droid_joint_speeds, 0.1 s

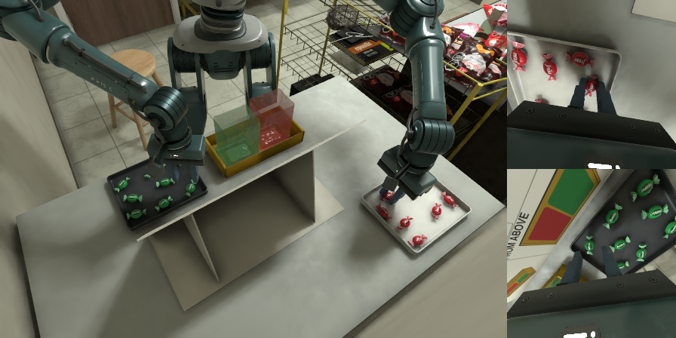R joints 89 26 -112 88 89 -67 73, 481 -110 62, 1 0 -100, -17 -99 0, 36. L joints 67 43 -83 58 -100 74 -52, 555 371 19, 0 0 -100, -92 -38 0, 20. Torso joints 428. Base. Camera 903 -4 652, -59 7 -81, 11 99 1

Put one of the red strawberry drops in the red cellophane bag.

[0.00, 0.00, 0.00, 0.00, 0.00, 0.00, 0.00, 0.68, 0.22, 0.30, 0.04, 0.55, 0.02, 0.30, 0.06, 0.85, 0.000, 0.000, 0.000, 0.00]
